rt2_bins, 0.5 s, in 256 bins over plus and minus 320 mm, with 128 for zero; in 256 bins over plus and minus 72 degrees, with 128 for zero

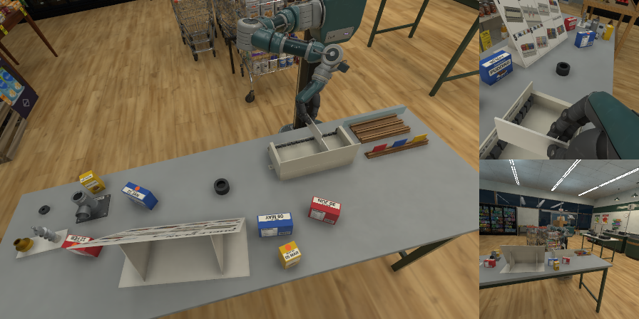R 564 -308 1001, 45 3 -89, 4 -100 -1, 0, tips 15 40 124, 24 53 125, 7 53 125, -10 42 56, -22 42 51. Base. Camera 1157 -630 1603, -63 4 -78, 20 97 -11

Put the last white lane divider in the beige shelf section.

0 130 123 114 128 128 126 254 128 128 128 128 128 128 128 128 128 128 128 128 128 128 128 128 128 128
